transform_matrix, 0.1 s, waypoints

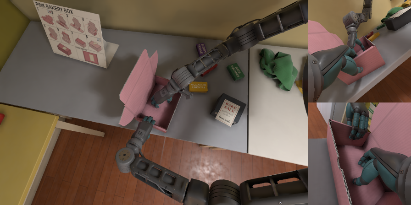R 531 110 798, 0 0 -100, 78 62 0, 52, tips 15 13 125, 21 80 125, 4 80 125, -12 80 122. L 549 256 827, -3 -36 -93, 9 93 -36, 11, tips 15 -45 123, 21 -70 125, 4 -71 125, -13 -71 121. Base. Camera 441 335 1545, 18 -27 -95, -95 -31 -9
right matrix: -0.621 0.784 -0.001 0.531 0.784 0.621 0.000 0.110 0.000 -0.001 -1.000 0.798; gripper: 0.052; thumb: 0.015 0.013 0.125; index: 0.021 0.080 0.125; middle: 0.004 0.080 0.125; ring: -0.012 0.080 0.122
left matrix: -0.996 0.089 -0.032 0.549 0.094 0.930 -0.356 0.256 -0.002 -0.357 -0.934 0.827; gripper: 0.011; thumb: 0.015 -0.045 0.123; index: 0.021 -0.070 0.125; middle: 0.004 -0.071 0.125; ring: -0.013 -0.071 0.121
base: 0.000 0.000 0.000

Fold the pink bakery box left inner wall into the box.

right matrix: -0.615 0.788 0.006 0.529 0.788 0.615 0.002 0.109 -0.002 0.006 -1.000 0.791; gripper: 0.037; thumb: 0.017 0.017 0.125; index: 0.022 0.079 0.125
left matrix: -0.996 0.082 -0.047 0.549 0.095 0.867 -0.489 0.254 0.000 -0.491 -0.871 0.827; gripper: 0.000; thumb: 0.019 -0.071 0.109; index: 0.020 -0.055 0.121; middle: 0.005 -0.064 0.123; ring: -0.012 -0.067 0.120
